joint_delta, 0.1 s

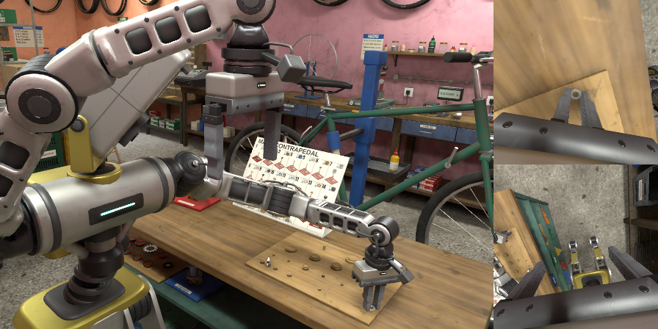R joints 150 -12 -131 39 -16 111 -138, 403 26 497, 0 0 -100, 0 -100 0, 110. L joints 41 59 -35 71 -115 92 -36, 457 491 21, 0 0 -100, -58 -81 0, 18. Torso joints 407. Base. Camera 742 -386 661, -60 74 -31, 77 64 3

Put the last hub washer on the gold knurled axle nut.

R501501500501500500500500 L509506502511504515505483 B500500500
